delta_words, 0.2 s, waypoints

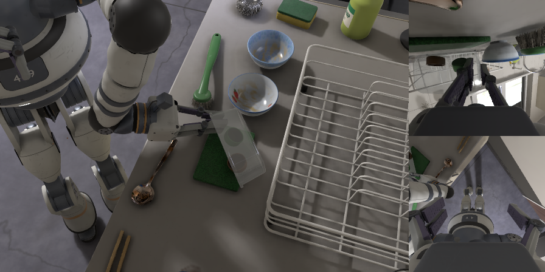R -313 449 360, 0 100 0, -89 0 -46, 120. L 26 744 502, 96 26 13, -11 -11 99, 14. Camera 805, 0 85 53, 100 0 0

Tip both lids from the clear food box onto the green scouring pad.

R right 0 tipaway 0 L left 3 down 1 near 1 tipaway 1 tipright 3 close 14
